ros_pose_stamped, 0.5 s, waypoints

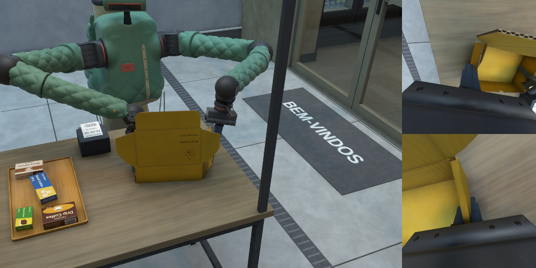R 818 -235 22, 37 -13 -92, -33 -94 0, 9. L 924 54 140, 11 -23 -97, -34 -92 18, 0. Base. Camera 2112 -614 1036, -75 38 -54, 44 90 2
right_pose: {position: {x: 0.8182, y: -0.2348, z: 0.0216}, orientation: {x: 0.966, y: -0.167, z: 0.197, w: 0.034}}
right_gripper: {position: 0.0092}
left_pose: {position: {x: 0.9238, y: 0.0537, z: 0.1398}, orientation: {x: 0.978, y: -0.166, z: 0.073, w: 0.105}}
left_gripper: {position: 0.0000}
base: {forward: 0.0000, left: 0.0000, turn_left: 0.000}

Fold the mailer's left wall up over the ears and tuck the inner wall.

right_pose: {position: {x: 0.8192, y: -0.2344, z: 0.0161}, orientation: {x: 0.964, y: -0.163, z: 0.210, w: 0.035}}
right_gripper: {position: 0.0000}
left_pose: {position: {x: 0.9215, y: 0.0444, z: 0.1414}, orientation: {x: 0.978, y: -0.167, z: 0.074, w: 0.104}}
left_gripper: {position: 0.0200}
base: {forward: 0.0000, left: 0.0000, turn_left: -0.001}
